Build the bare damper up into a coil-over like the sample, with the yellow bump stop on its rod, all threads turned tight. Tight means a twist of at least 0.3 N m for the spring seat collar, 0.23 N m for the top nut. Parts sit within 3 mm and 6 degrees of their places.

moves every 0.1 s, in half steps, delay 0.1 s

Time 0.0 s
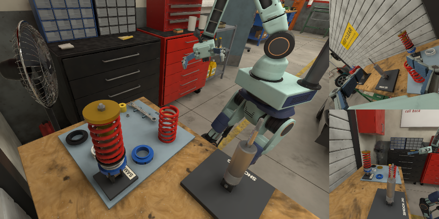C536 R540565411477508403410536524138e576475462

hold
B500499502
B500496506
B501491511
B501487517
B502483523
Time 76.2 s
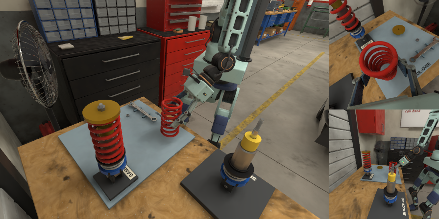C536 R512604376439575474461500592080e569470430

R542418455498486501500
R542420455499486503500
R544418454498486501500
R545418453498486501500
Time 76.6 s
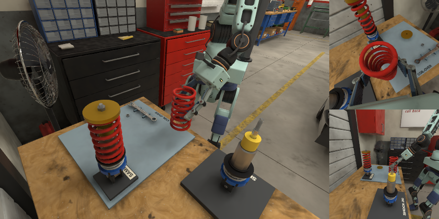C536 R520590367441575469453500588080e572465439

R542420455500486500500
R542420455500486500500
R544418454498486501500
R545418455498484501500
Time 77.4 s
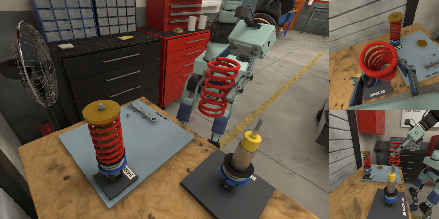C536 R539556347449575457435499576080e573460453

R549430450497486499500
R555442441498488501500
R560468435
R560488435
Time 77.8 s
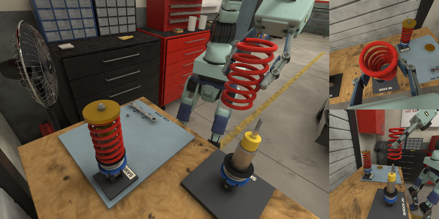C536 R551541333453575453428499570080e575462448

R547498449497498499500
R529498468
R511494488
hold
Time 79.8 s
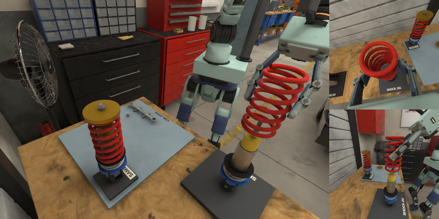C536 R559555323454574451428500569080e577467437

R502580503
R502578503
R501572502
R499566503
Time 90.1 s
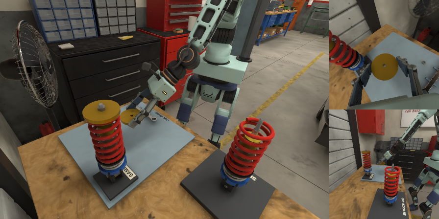C536 R478599365435574480471500596084e561478421

R578448462500484500500
R579446459500482500500
R576446463500482500500
R576446463502484499500
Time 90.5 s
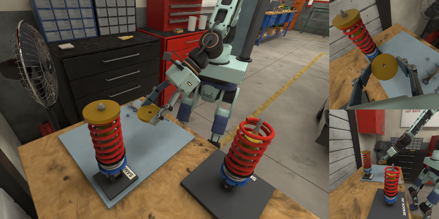C536 R493588357438573473460500591084e565473428

R578448462502484499500
R579448459499482498500
R575448461499482498500
R577446460500482500500
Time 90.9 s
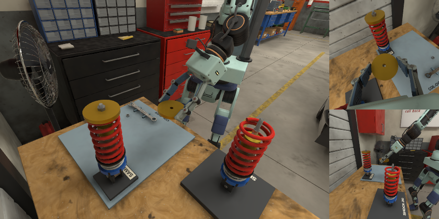C536 R512575348443574464447500585084e570466438

R580446461500482500500
R580446461500482500500
R578446462500482500500
R575448461500482500500
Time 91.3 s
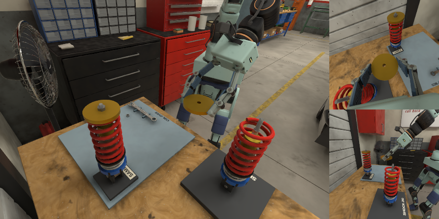C536 R527565340447574458437500578084e572464442

R579450459499482498500
R583462458499486498500
R589474457500490500500
R588492455
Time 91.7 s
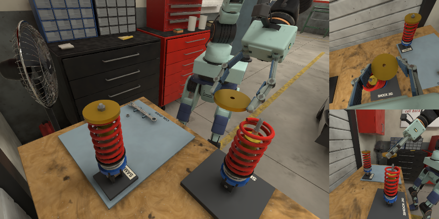C536 R547555330453574452428500570084e575464443

R580504461498498501500
R553514474
R525520488
R507514496
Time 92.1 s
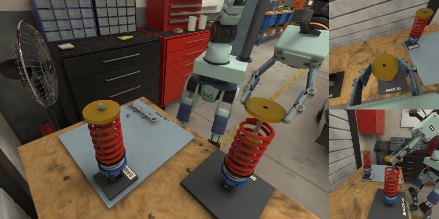C536 R559557324453573451428500569084e578467437

hold
hold
hold
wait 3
R500506500
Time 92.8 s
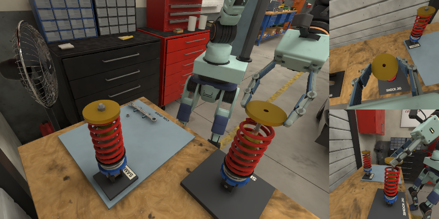C536 R560559324453573451428500569084e578467436

R499512498
R499516498
R499512498
R500506500
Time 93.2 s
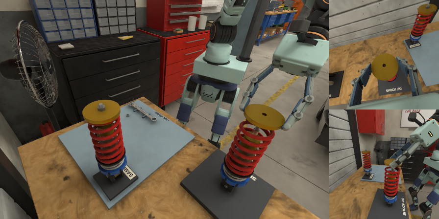C536 R560562323453574451428500569084e579468434

hold
hold
hold
R500516500
R500532500
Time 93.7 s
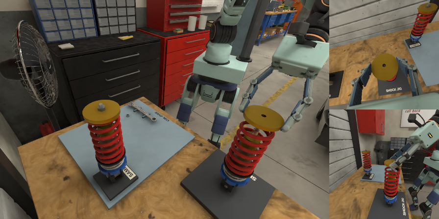C536 R560562323453573451428500569084e579468434

R500534500
R500524500
R500512500
hold
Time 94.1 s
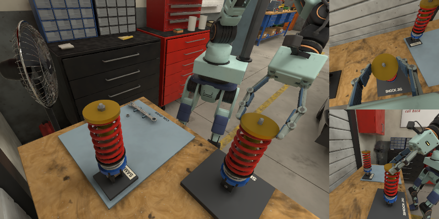C536 R560568323453573451428500569084e580470432

R500504500
hold
R500506500502500499516
hold
R500504500
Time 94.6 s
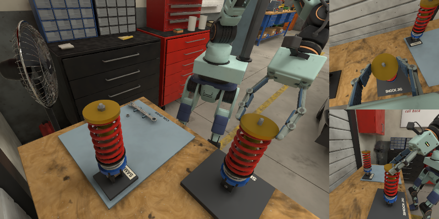C536 R560569323453574451428500569093e579470431

hold
R502498503
R516492516
R532484534
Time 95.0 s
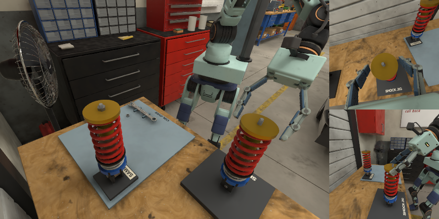C536 R560569324453574451428500569100e579470431

R544476555500502500500
R545476571502506499500
R524492578505516497500
R494512581507528493500
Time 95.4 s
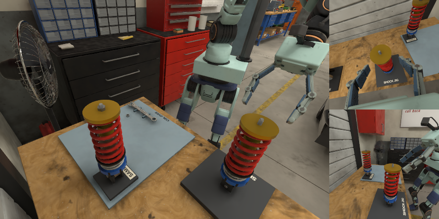C536 R569564336453574453430501571100e581465440

R467530576509536489500
R449536568509538489500
R442540564508538487500
R439542560508538487500
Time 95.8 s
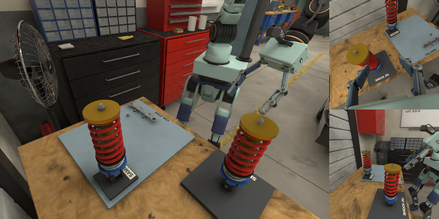C536 R561570352448580470450501587100e580464444

R434542556508540487500
R431542551505540487500
R429542548503540486500
R427540549503538486500
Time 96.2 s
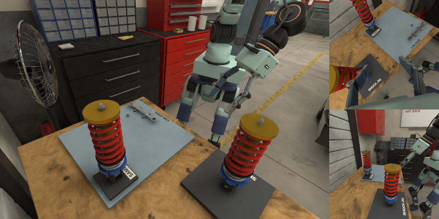C536 R547579364451586488478501598100e576464442

R426540545503538486500
R425542543501538487500
R421542541500538486500
R420540542498538487500
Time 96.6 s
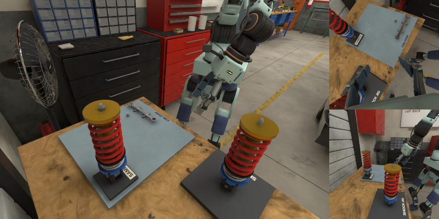C536 R528590376460592504511500599100e568466438

R420540542498538487500
R420542542495540486500
R419540540494540487500
R420540539494538487500
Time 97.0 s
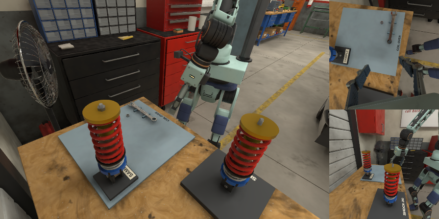C536 R512598384471595511537500593100e560469434

R420540542494538487500
R418540543492538488500
R420540542492538491500
R421542544492538491500e437530496
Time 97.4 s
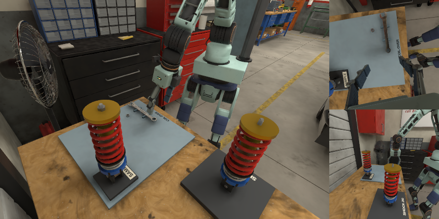C536 R495606393484598513562500578100e547474432

R420542542489538491500e435530503
R419540545487538492500
R420540547488538493500
R424540544488536493500
